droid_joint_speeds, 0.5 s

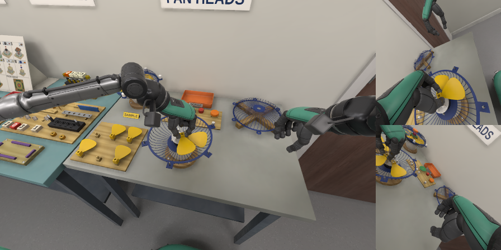R joints 68 72 -64 131 64 -65 36, 427 -174 173, 0 0 -100, 90 43 0, 30, tips 15 24 125, 21 69 126, 4 70 126, -12 70 122, -27 72 109. L joints 74 62 -74 124 79 -59 2, 414 111 145, 0 6 -100, -52 85 4, 2, tips 15 -35 124, 17 -58 126, 6 -45 63, -10 -43 56, -22 -42 51. Torso joints 305. Base. Head 13 42. Camera 110 19 512, 68 17 -72, 22 -97 -1

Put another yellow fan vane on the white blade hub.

[0.00, 0.00, 0.00, 0.00, 0.00, 0.00, 0.00, 0.69, 0.000, 0.000, 0.000, 0.000, 0.000, 0.000, 0.000, 0.000, 0.000, 0.000, 0.000, 0.000, 0.000, 0.000, 0.000, -0.07, 0.04, -0.02, 0.04, -0.12, 0.10, 0.15, 1.00, 0.003, 0.000, 0.000, 0.000, 0.000, 0.000, 0.000, 0.000, 0.000, 0.000, 0.000, 0.000, 0.000, 0.000, 0.000, 0.000, 0.000, 0.000, 0.000, 0.00, 0.00]
